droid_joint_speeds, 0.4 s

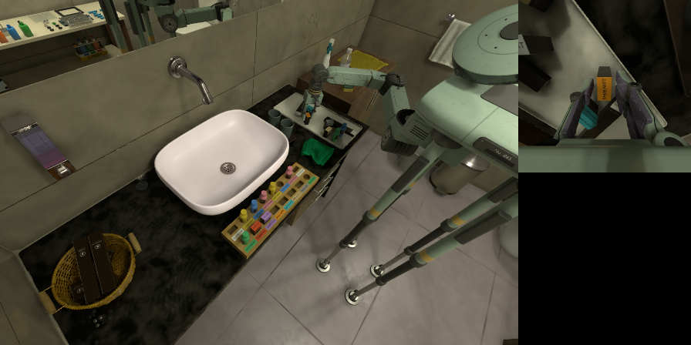R joints 54 95 -84 110 -83 94 -94, 690 12 54, -1 0 -100, 48 88 0, 36. Torso joints 618. Base. Camera 38 905 864, 46 -42 -78, -60 -80 7

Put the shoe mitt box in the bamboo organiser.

[0.00, 0.00, 0.00, 0.00, 0.00, 0.00, 0.00, 0.86, 0.000, 0.000, 0.000, 0.000]
